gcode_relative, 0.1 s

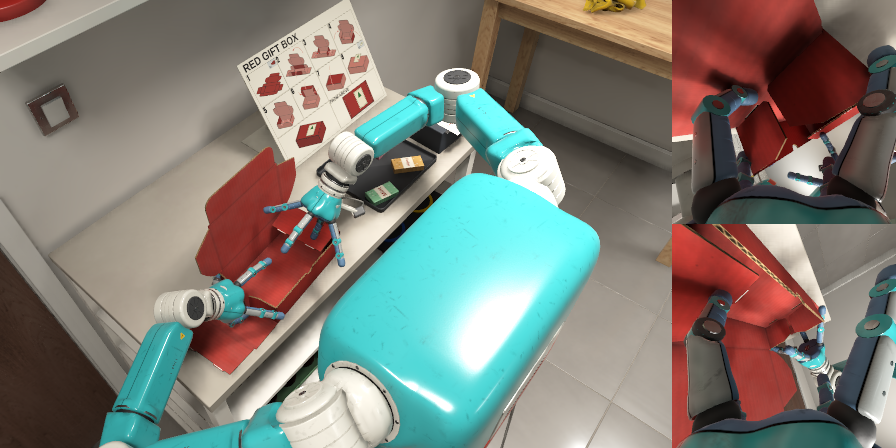R 382 -33 1003, 10 64 -76, -21 76 62, 126, tips 0 -73 122, 98 0 107, 0 73 123, -99 0 106. L 407 97 924, 3 -72 -69, 100 4 0, 126, tips 0 93 110, 44 0 122, 0 -77 122, -84 0 117. Base. Camera -148 447 1901, 43 -48 -76, -76 -65 -2

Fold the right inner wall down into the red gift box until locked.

T1 G91 G1 X0.4 Y-2.8 Z7.4 A1.1 B-0.2 C0.3 S126.1
T1 M100 (thumb) 0.0 3.5 -0.7
